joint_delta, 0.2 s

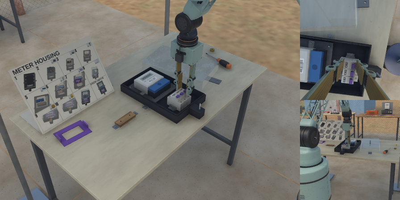R joints 2 43 109 -1 29 -91, 764 -35 86, -1 -1 -100, -100 0 1, 44. Torso joints 158. Camera 82 963 966, 52 -58 -62, -74 -67 0

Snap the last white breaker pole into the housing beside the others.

R500502501503496497490
